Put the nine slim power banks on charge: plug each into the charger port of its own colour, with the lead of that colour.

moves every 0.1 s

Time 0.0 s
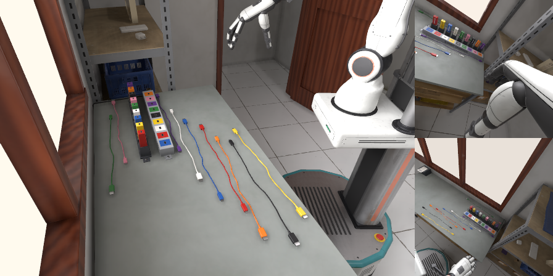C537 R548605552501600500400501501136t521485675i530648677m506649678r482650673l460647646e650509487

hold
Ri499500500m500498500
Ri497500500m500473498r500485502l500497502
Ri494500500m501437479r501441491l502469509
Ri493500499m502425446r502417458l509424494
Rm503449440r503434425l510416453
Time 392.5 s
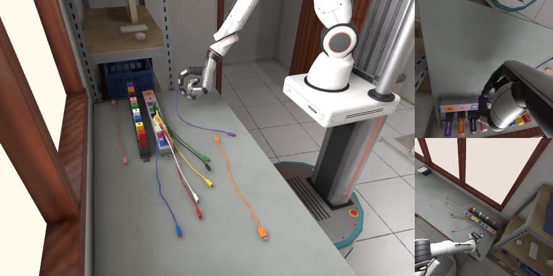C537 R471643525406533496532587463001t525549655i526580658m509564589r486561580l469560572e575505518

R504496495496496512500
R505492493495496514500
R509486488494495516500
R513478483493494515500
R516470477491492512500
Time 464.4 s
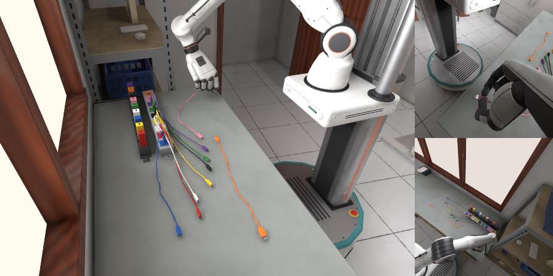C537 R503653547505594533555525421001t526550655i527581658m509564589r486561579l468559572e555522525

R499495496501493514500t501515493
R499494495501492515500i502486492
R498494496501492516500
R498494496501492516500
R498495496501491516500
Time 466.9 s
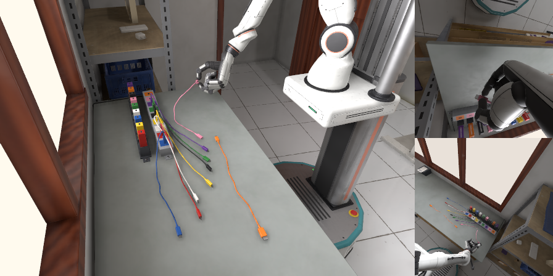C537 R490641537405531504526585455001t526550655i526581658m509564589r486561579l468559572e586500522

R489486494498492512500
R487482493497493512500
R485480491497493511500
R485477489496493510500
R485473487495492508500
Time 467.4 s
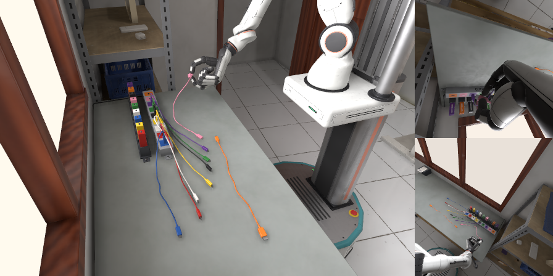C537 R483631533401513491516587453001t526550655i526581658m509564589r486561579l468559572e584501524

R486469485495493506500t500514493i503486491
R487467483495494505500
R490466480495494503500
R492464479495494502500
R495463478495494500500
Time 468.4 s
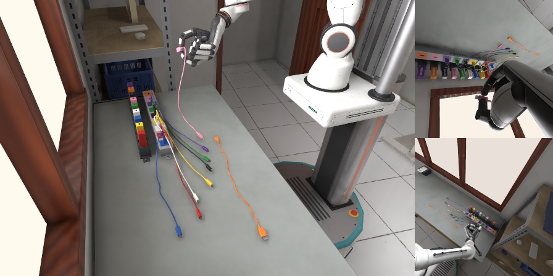C537 R475593508404505471522579442001t524550655i528581658m509564589r486561579l468559572e603493511

R506470473497497498500
R506472474497497498500
R506474474498497499500
R507477474498498499500
R509480475498499499500
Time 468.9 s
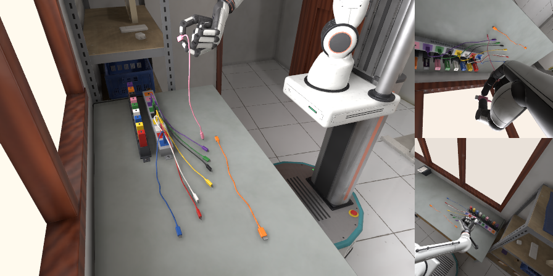C537 R478578493406507467527575440001t524550655i528581658m509564589r486561579l468559572e616492505

R510481475498499499500
R511484476498500499500
R511486477498500499500
R512489478498501499500t502513494
R512490479498501498500
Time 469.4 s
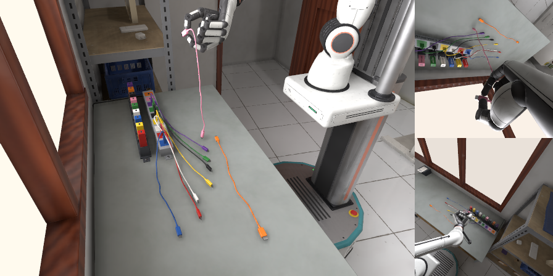C537 R484570480405509469528573437001t525550655i528581658m509564589r486561579l468559572e628492503

R513490479499501499500
R512492481499502499500
R508495489
hold
hold
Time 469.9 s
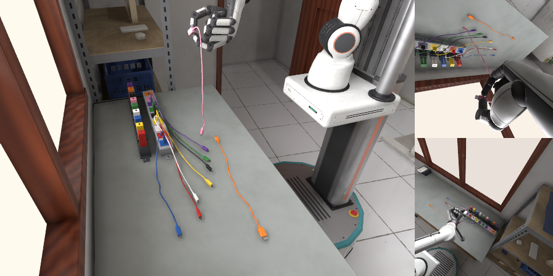C537 R489567473405510471527571435001t525550655i528581658m509564589r486561579l468559572e636493503

hold
hold
hold
hold
R499500501
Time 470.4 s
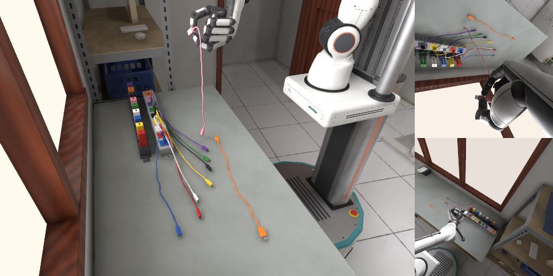C537 R488567473405510471527571435001t525550655i528581658m509564589r486561579l468559572e636493503

hold
hold
hold
R501499499
R506498493499501500500
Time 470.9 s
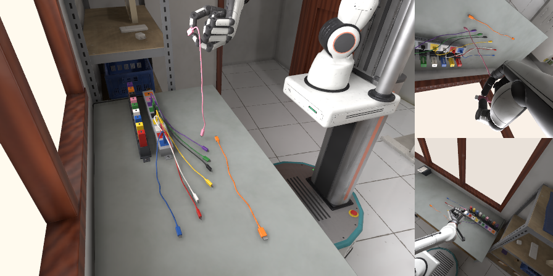C537 R488567473405510471527571435001t525550655i528581658m509564589r486561579l468559572e636493503

R511496486499503499500
R513495484499503499500
R511495486500502500500
R509497489500502500500
R508497491499501499500
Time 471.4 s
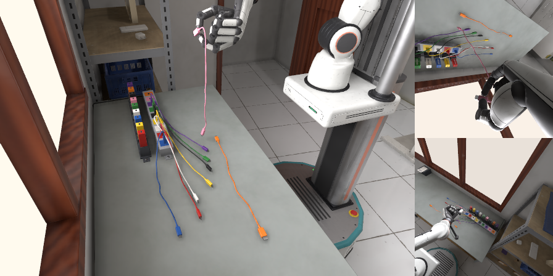C537 R494565466404510476524571434001t525550655i528581658m509564589r486561579l468559572e644495506

R507497493499501499500t503514494
R505498494
R503499495
R502500498499500500500
R501499500
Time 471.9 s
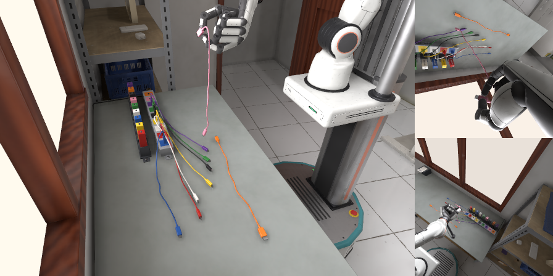C537 R496565463403511477524570432001t525550656i528580657m509564589r486561579l468559572e647496507

R500499500500500500500
hold
hold
hold
hold
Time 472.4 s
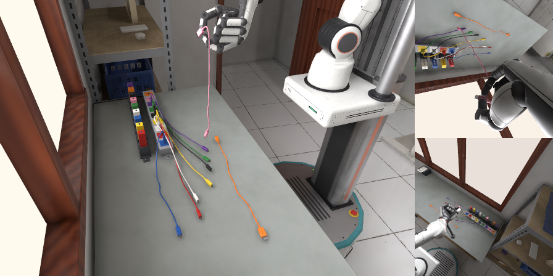C537 R496565462403511477524570432001t525550656i528580657m509564589r486561579l468559572e647496507

hold
hold
hold
hold
hold
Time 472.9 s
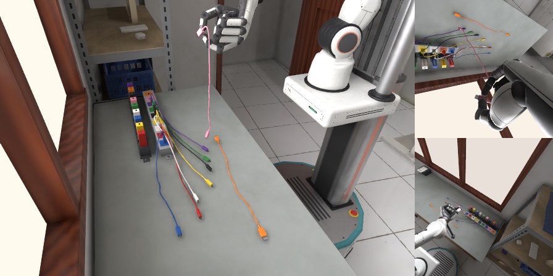C537 R496565463403511477524570432001t525550656i528580657m509564589r486561579l468559572e647496507

hold
hold
hold
hold
hold
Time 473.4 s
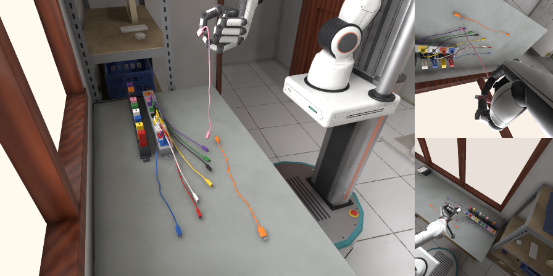C537 R496565463403511477524570432001t525550656i528580657m509564589r486561579l468559572e647496507

hold
hold
Rt503515492i501487493
hold
hold
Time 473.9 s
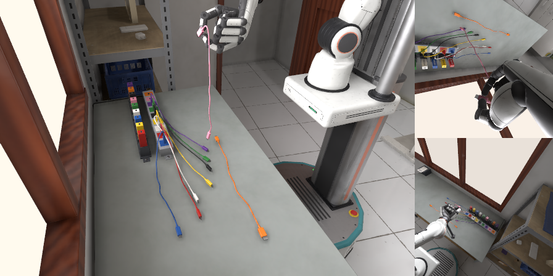C537 R496565463403511477524570432001t526550656i527580657m509564589r486561579l468559572e647496507

hold
hold
hold
R500501501500501500500
R500502502500502499500
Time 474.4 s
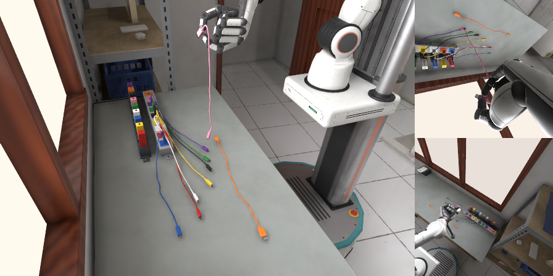C537 R496565463403511478523570432001t527550656i527580657m509564589r486561579l468559572e647496507

R501503502500502499500
R500504503499503499500
R499507504499504498500
R498508506499504498500
R497509509499504498500
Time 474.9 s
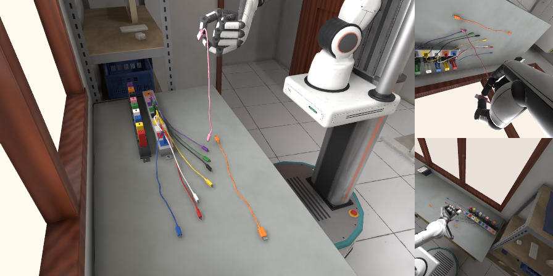C537 R496568465402513483521568430001t527550656i527580657m509564589r486561579l468559572e647496508

R496509511500505498500
R495510512500505499500
R493510514499505499500
R491510516499505500500
R490509518499504500500
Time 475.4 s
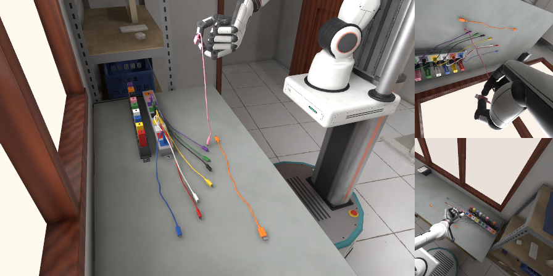C537 R492573472401515492516567428001t527550656i527580657m509564589r486561579l468559572e643495506

R489509519499503501500
R487507521500503502500
R487508521500502503500
R487507521499502503500
R487508521499501504500
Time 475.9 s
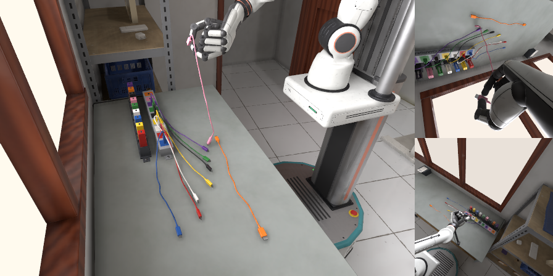C537 R485578483401511496511566426001t527550656i527580657m509564589r486561579l468559572e634493503

R487507520500501504500
R487508520500502503500
R487507520500502502500
R489507518500501502500
R490506515499501502500
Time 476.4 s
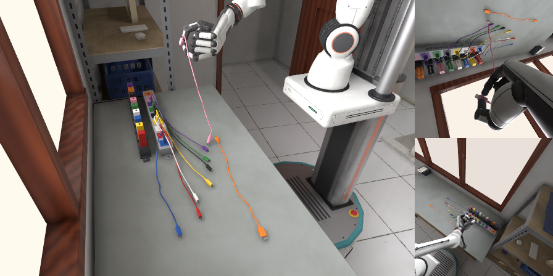C537 R478582494400506497506567426001t527550656i527580657m509564589r486561579l468559572e623492503

R492505513
R493504511500501501500
R495503509
R496502507
R497501505
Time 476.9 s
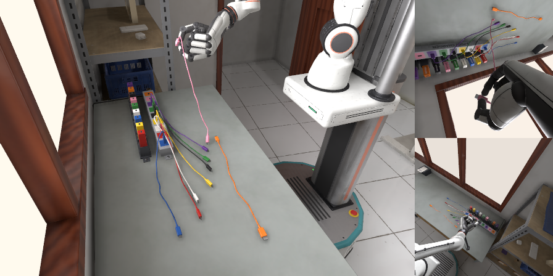C537 R474584499400504498504566425001t527550656i527580657m509564589r486561579l468559572e616492505

R498501504
hold
hold
hold
hold
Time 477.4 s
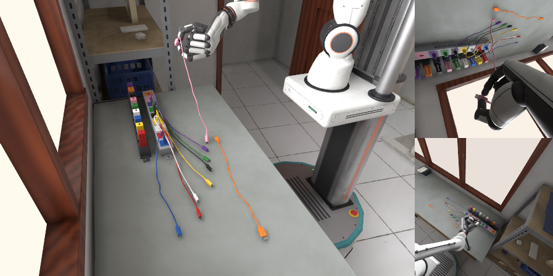C537 R474584500400504498504566425001t527550656i527580657m509564589r486561579l468559572e615492505

hold
hold
hold
R500500499500501501500
R498500498t500515492
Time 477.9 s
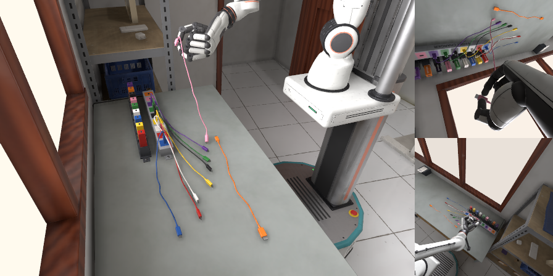C537 R474584500400504499503566425001t527550656i527580657m509564589r486561579l468559572e615492505

R496499498500503501500
R494499498500504501500
R494499496500505501500
R492499495500506501500
R491499494500507501500
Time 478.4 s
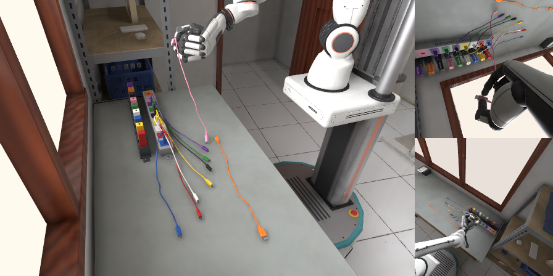C537 R470584499400502507496566425001t525550655i527580657m509564589r486561579l468559572e614492505

R490499493500507501500
R490500492500508501500
R489500492500508501500
R488499492500509501500
R488498492500509500500
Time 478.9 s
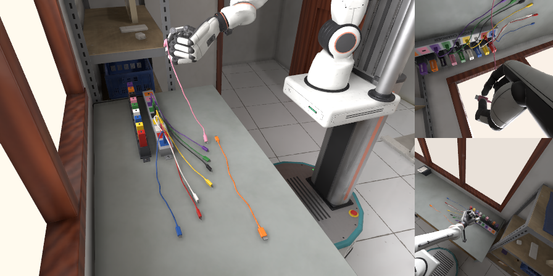C537 R464584496403500522483566427001t525550655i527580657m509564589r486561579l468559572e611492504

R490499492500508499500
R491499492500507500500
R491500492499507500500
R491500492499506499500
R491499493499506499500
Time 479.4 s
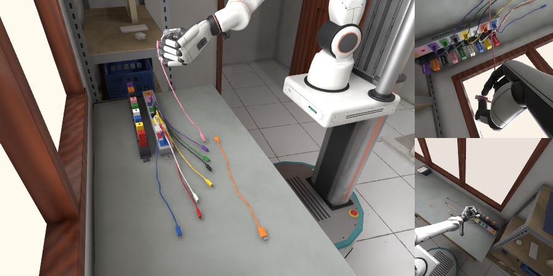C537 R458584492406501535475566429001t525550655i527580657m509564589r486561579l468559572e605493502

R492499493499506500500
R493499493500506500500i502485492
R493499493500506499500
R493499493499506499500
R494499494499506500500
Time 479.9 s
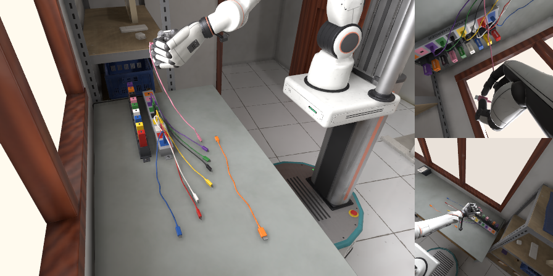C537 R454584489411503545468566432001t525550655i527580658m509564589r486561579l468559572e600494499

R495500495499505500500
R496499496500504499500
R497499497500503499500
R498499498500502500500
R499499499500502500500
